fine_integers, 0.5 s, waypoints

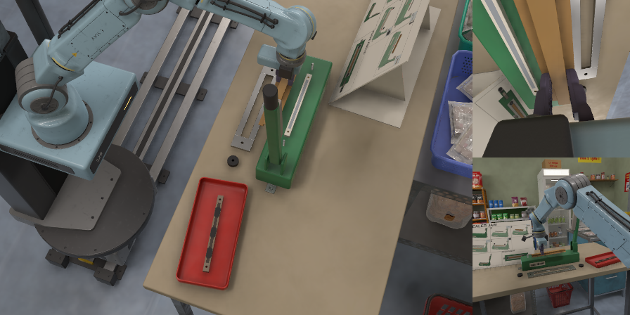R 620 229 104, 0 -3 -100, -100 0 0, 19. Base. Camera 823 -599 1329, -18 42 -89, 94 34 -3
61987,22878,10379,22018,-22111,247,1858,0,0,0

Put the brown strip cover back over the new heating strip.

66966,22786,9629,21961,-22067,480,1382,2,11,0
